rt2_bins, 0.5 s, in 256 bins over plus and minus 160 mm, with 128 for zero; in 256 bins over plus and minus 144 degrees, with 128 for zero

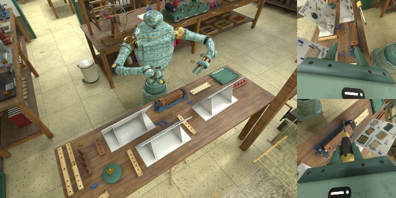R 483 -79 280, -4 61 -79, 13 79 60, 33. L 465 244 273, 29 -80 -53, -92 -9 -37, 52. Base. Camera 1501 -458 1279, -65 16 -74, 30 95 -6

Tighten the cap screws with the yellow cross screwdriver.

0 132 106 129 116 114 146 220 128 128 128 128 128 128 134 128 128 128
